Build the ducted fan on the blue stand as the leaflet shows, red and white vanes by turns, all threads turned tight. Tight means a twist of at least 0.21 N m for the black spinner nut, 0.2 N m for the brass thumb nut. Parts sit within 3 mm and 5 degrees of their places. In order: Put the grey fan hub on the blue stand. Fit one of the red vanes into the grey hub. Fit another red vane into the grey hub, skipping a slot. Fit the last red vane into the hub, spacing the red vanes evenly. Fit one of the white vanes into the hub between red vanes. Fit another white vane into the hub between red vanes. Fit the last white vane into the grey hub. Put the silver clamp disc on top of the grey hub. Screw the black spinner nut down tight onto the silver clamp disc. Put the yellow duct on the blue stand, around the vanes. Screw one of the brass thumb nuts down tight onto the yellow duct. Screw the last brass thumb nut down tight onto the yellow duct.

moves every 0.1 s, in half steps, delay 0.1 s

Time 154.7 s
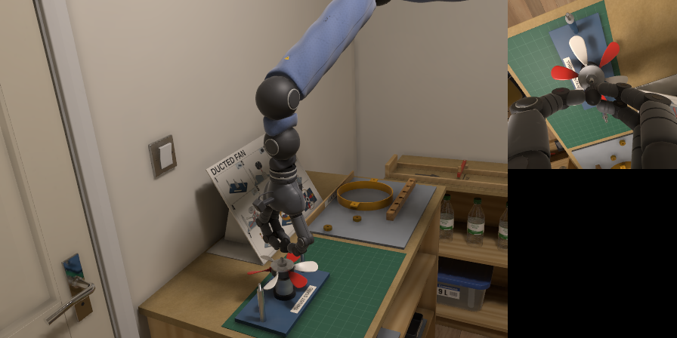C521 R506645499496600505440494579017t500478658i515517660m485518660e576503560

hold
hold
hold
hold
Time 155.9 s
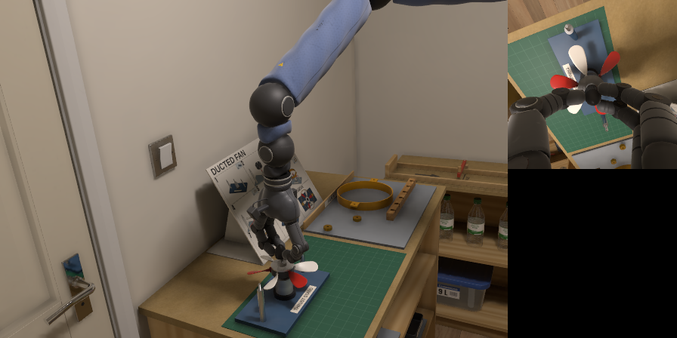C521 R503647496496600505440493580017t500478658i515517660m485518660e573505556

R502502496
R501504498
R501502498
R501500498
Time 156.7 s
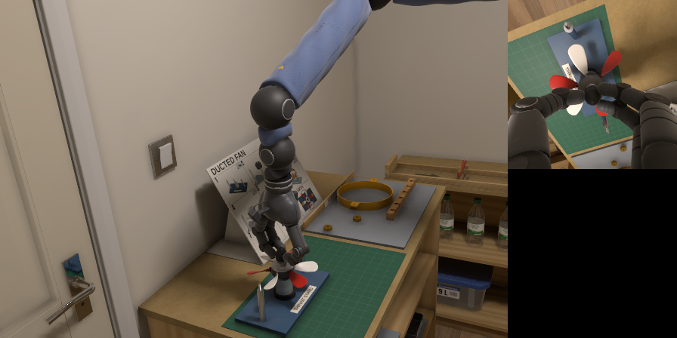C521 R503648496496600505440493579017t500478659i515517660m485517660e572505556

R501502498
R501506498t500506497
hold
hold
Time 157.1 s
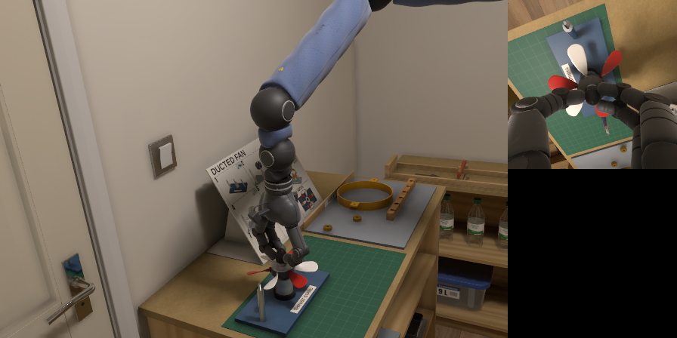C521 R503649496496600506440493579017t500478658i515517660m485517660e572506556

R502498496
hold
hold
R502500496
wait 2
R502500496500540500500
R501498498500582500500
R501498498500600500500
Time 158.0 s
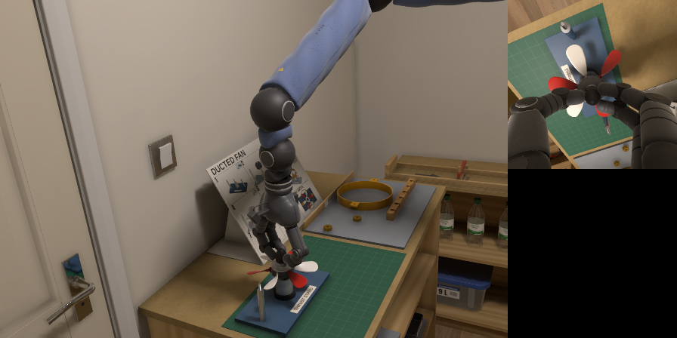C521 R503650496496600506448493585017t500478658i515517660m485517660e572507556

R501498498500602500500
R502498496500604500500
R502498496502604501500
R502498496502606501500e507534504
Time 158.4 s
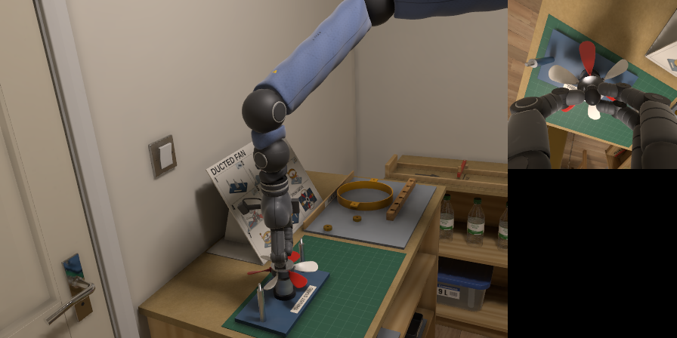C521 R503650496502600506530494595017t500477658i515517660m485517659e573517556

R502498496501606503500
R501498498500606500500
R501498498500606500500
R501500498502606501500
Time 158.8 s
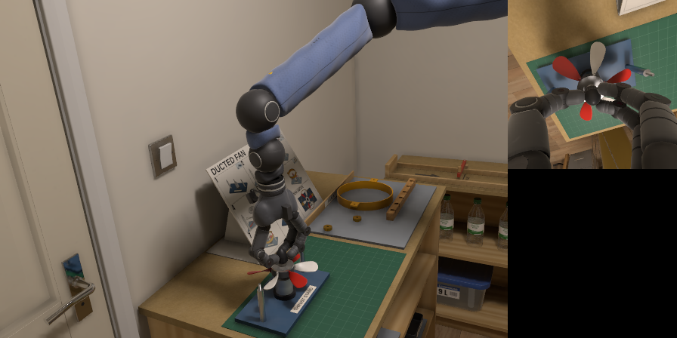C521 R503650496506600503588493547017t500477658i515517660m485517659e575525558

R501498498501604503500
R501498498501604503500e520532513
R501498498502602501500
R501500498500602500500
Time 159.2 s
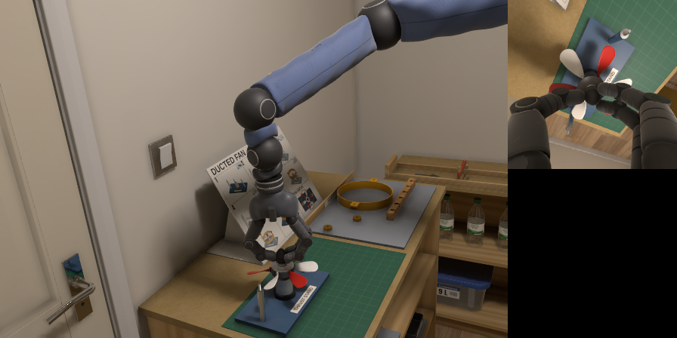C521 R503650496506600499596494472017t500477658i515517660m485517659e579531560

R501498498499602502500
R501498498501602503500
R501500498502600501500
R501500498502600501500e520524510
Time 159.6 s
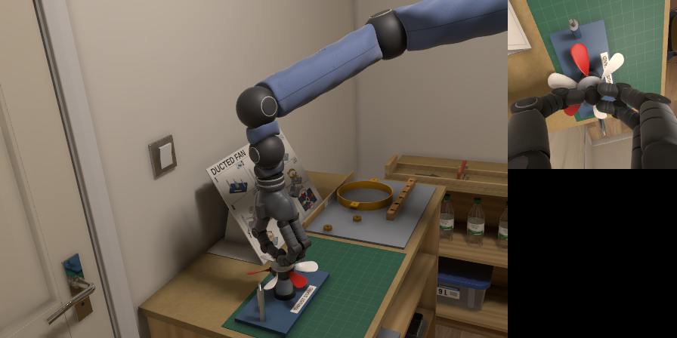C521 R503650496503600495551494414017t500477658i515517660m485517659e584539563

R501498498502598501500
R502498496502598501500
R502500496502598501500
R503500499502598501500
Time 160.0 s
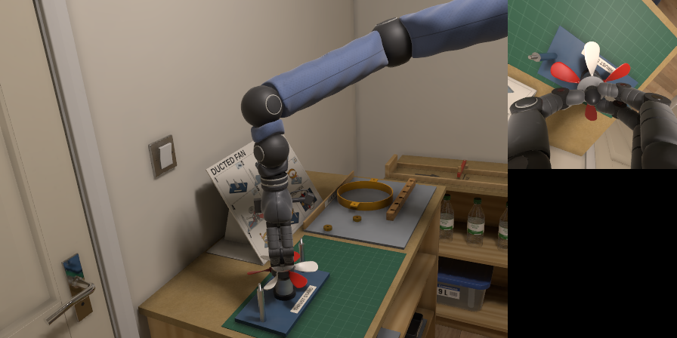C521 R503650496499600495482495402017t500477658i515517660m485517659e588544564

R503498499500596500500
R504498497500596500500
R502500496502596501500e505516498
R502498496502596501500
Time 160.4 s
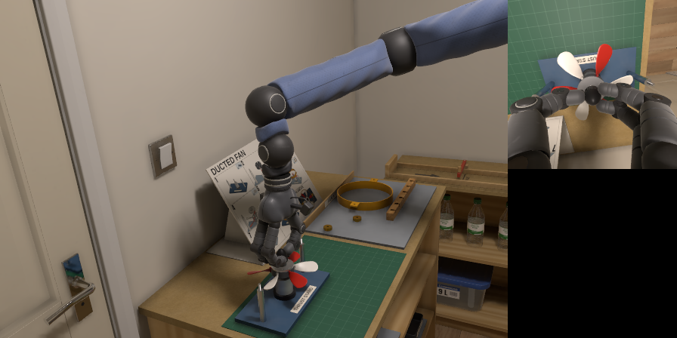C521 R503650496496600496428494431017t500478658i515517660m485517659e590548565

R502498496503592499500t500507497i500493496m500496498e495506493
R502498496501590498500e488486496
R502498496500588500500
R502498496500588500500t500503499i500496499m500498500
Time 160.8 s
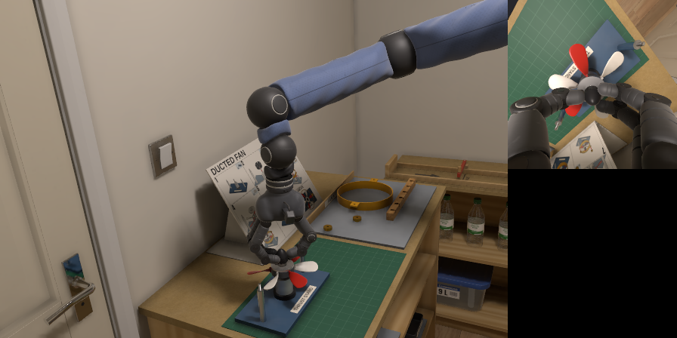C521 R503650496495600500400495492017t500478658i515517660m485517659e589548564

R502498496500590500500t500500501i500500501m500500501e492510489
R502498496502586501500t500498500i500501500m500501500e488498489
R501498498503556499500t500497500i500503500m500503500
Rt500496500i500504500m500504500
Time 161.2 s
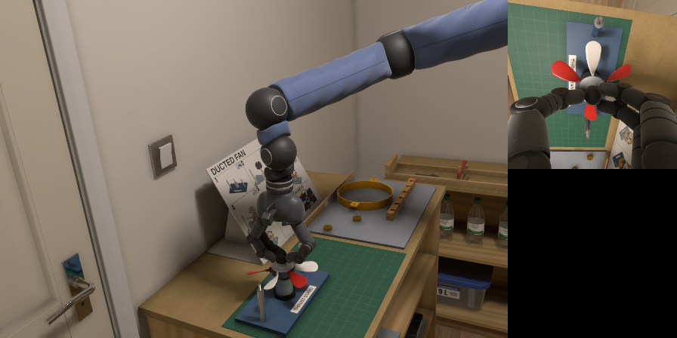C521 R503650496495600503416494554019t500477659i515518660m485518660e588549562

Rt500497500
Ri500504500m500503500
R502498496499494502500t500501500m500502500
R503498495500460500500m500502500e503492506
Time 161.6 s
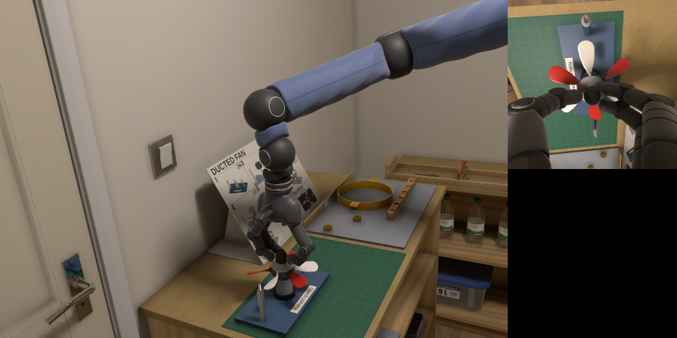C521 R503650497496600504421495561027t500473659i515522660m485522660e587549561

R505498496500424500500
R502498496500406500500
R503502499498404499500e505482512
R503500499498406499500
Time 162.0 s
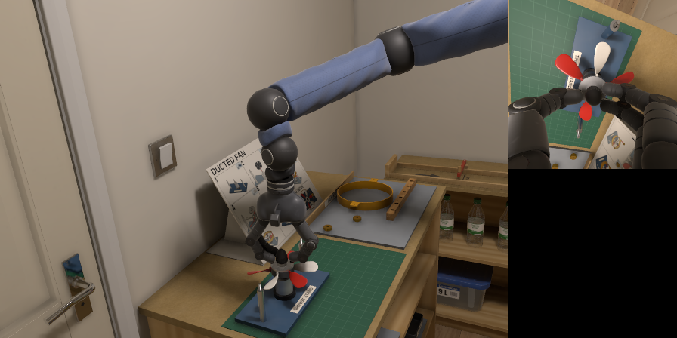C521 R504650496495600501401495511027t500474659i515524660m485524660e588545564

R500498500500406500500
R500496500500406500500
R501496498501406498500e495474504
R501498498500404500500
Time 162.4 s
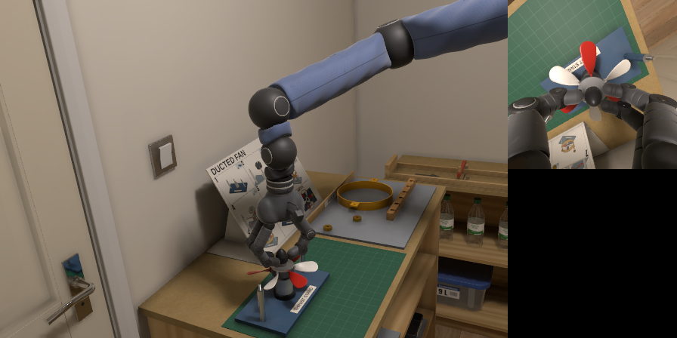C521 R503651496495600498412495453027t500474659i515524660m485524660e588542565

R498496499498402499500
R500498500499404497500
R498496499500404500500e483472493
R499496497500402500500
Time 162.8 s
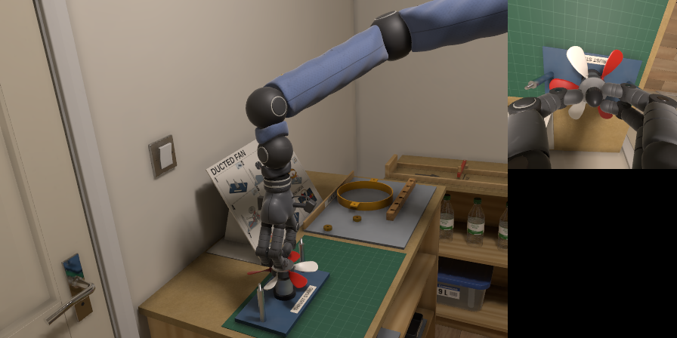C521 R503651497499600495464495407027t500474659i515524660m485524660e586537565

R500496496500402500500
R500496496500402500500
R500498496500400500500e473470482
R499498497500398500500
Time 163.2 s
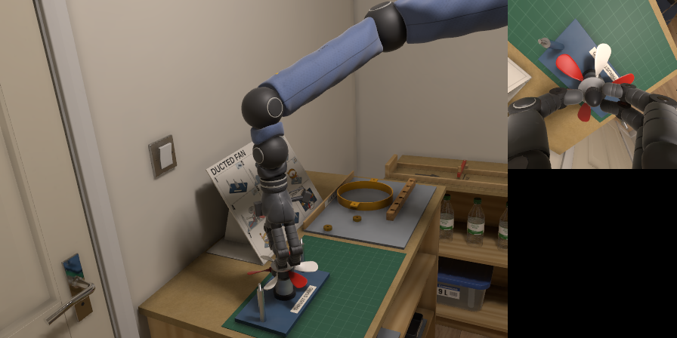C521 R503651497502600495543495410027t500474659i515524660m485524660e581529562

R499496497500398500500
R500496496500398500500e473468479
R500496496501398498500
R500496496501396498500
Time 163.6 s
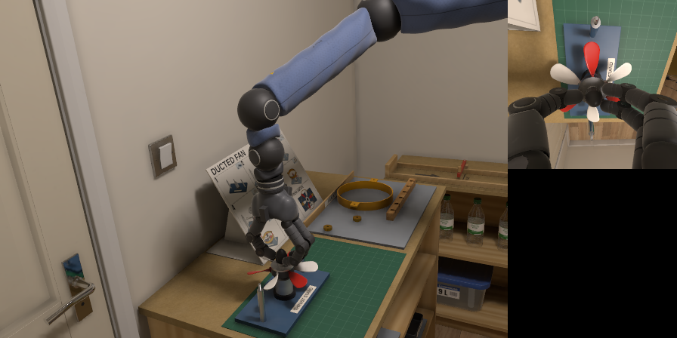C521 R503651496505600498593495464027t500474659i515524660m485524660e576521559

R501498494500394500500e475464478
R502496496500392500500
R503496495500392500500
R503498495498394499500
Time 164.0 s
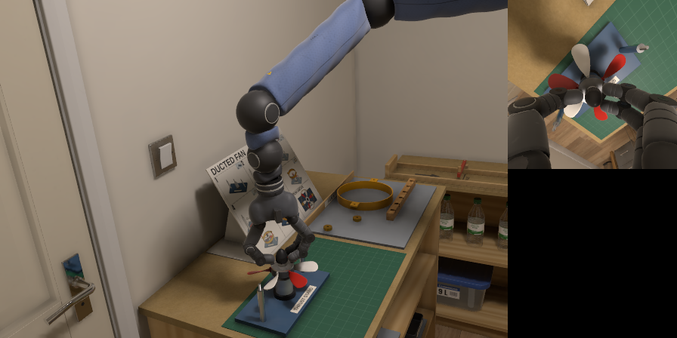C521 R503651496505600503591495540027t500474659i515524660m485524660e571513555

R504498497498394499500e485462485
R504496497500394500500
R505496496500394500500
R504496497500394500500
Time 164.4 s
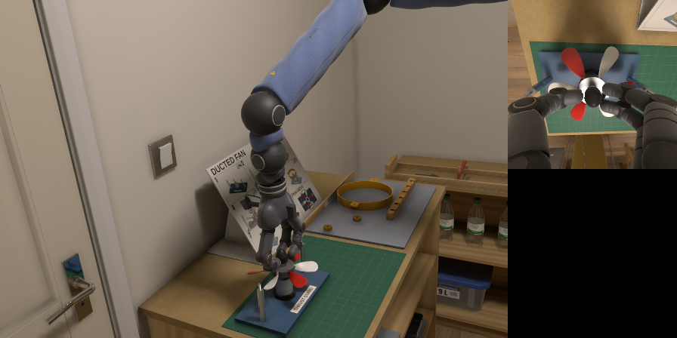C521 R503651496502600505545495589027t500474659i515524660m485524660e569506552

R504496497500394500500t500503500i500497500m500497500
R504496497500396500500t500506500i500495500m500495500e490458484
R501496498500398500500i500495500m500495500
R503498499501420498500t500499500i500495500m500495500
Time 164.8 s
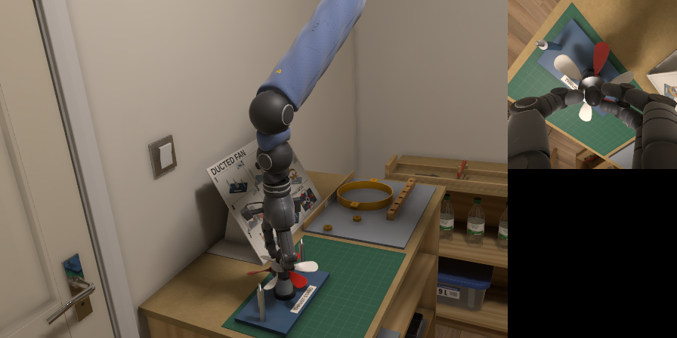C521 R503651496498600505470494595022t500477659i515522660m485522660e567497549

R503498499501460498500t500499499i500499499m500500499
Rt500502498i500498499m500499499
Rt500506497i500496498m500497498
Rt500505498i500496498m500497499
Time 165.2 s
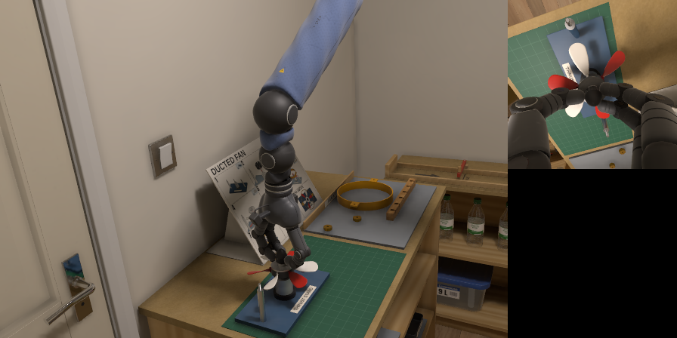C521 R503651496497600505437494578019t500478658i515520660m485519660e566493548

R500496496500524500500t500505498i500495498m500496499
R500496496499564502500
R499496497499594502500
R499496497500606500500t500505498i500494498m500495498
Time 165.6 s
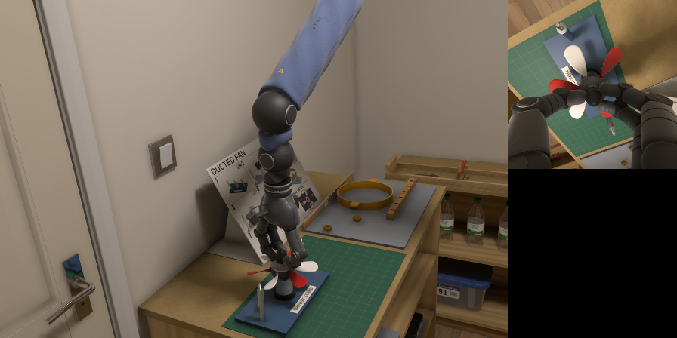C521 R503651496498600505463495593018t500479658i515520660m485518660e568498550

R497496496502608501500t500506497i500494497
R497498496502606501500t500507497
R496498498502606501500i500494497
R498496499500606500500m500495498e510542512
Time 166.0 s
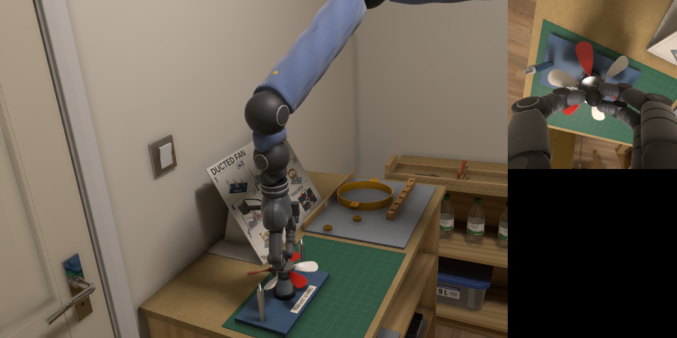C521 R503651496502600505540495592017t500479658i515519660m485518660e570507553

R498498499500606500500
R498498499502604501500
R500498500502604501500
R499498502502606501500e520538517
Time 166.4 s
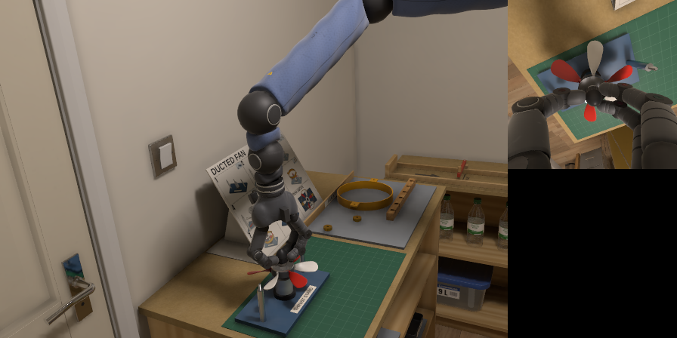C521 R503651496505600502592494538017t500479658i515519660m485518660e573516556

R502498501502606501500
R502498501502604501500
R502498501499602502500
R504498502499602502500e524534519
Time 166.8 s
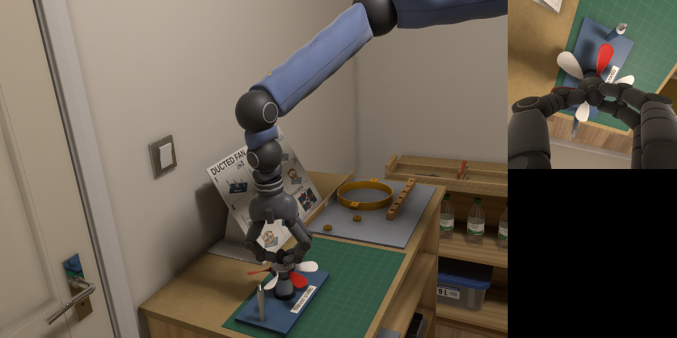C521 R503651496505600499596494471017t500479658i515519660m485518660e576522558

R504498502502602501500
R504498500502600501500
R504498500502600501500
R505498498502600501500
